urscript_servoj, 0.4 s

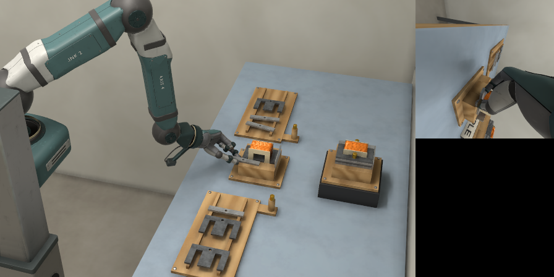R joints 50 58 117 -57 -72, 406 -455 52, -4 -85 -53, 100 -1 -6, 4, tips 15 33 124, 16 59 125, 6 45 63. Torso joints 739. Base. Camera -943 -784 1082, 79 24 -57, 29 -96 0
servoj([0.8730, 1.0061, 2.0454, -1.0025, -1.2547])
rq_move(245)
set_thumb([0.015, 0.033, 0.124])
set_index([0.016, 0.059, 0.125])
set_middle([0.006, 0.045, 0.063])
set_torso([0.739])
set_base([0.000, 0.000, 0.0000])

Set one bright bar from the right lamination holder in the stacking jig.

servoj([0.8734, 1.0057, 2.0432, -1.0007, -1.2552])
rq_move(205)
set_thumb([0.015, 0.022, 0.124])
set_index([0.015, 0.073, 0.126])
set_middle([0.006, 0.042, 0.067])
set_base([0.000, 0.000, -0.0001])
